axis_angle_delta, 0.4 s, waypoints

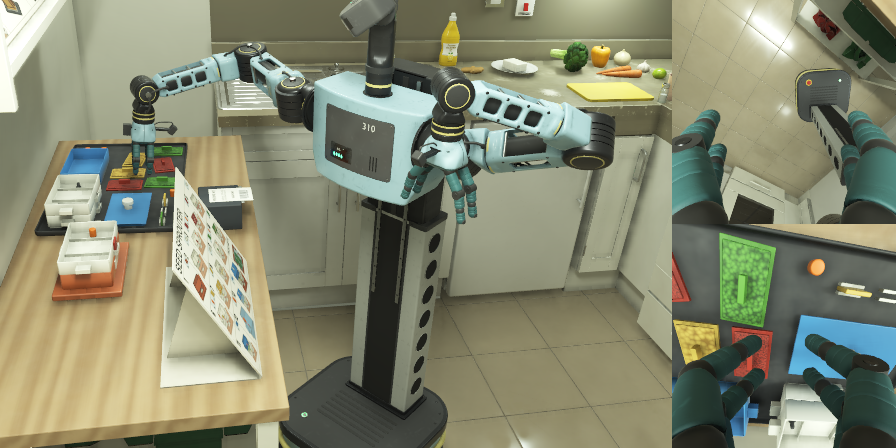R 259 -648 88, 11 -5 -99, 55 84 1, 38, tips 18 -27 131, 19 27 131, -19 27 131, -19 -27 131. L 260 309 325, 0 0 -100, -8 -100 0, 112, tips 19 66 131, 19 -66 131, -19 -66 131, -19 66 131. Base. Camera 1303 895 927, -68 -54 -49, -64 77 4

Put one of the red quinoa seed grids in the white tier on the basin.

right position: -13.1 -12.1 -2.1; rotation: -0.24 0.08 0.97 2.4; gripper: 3.8; thumb: 0.0 0.0 0.0; index: 0.0 0.0 0.0; middle: 0.0 0.0 0.0; ring: 0.0 0.0 0.1
left position: 0.0 -0.1 0.0; rotation: 0.57 0.82 -0.05 0.1
base: 0.0 0.0 0.0
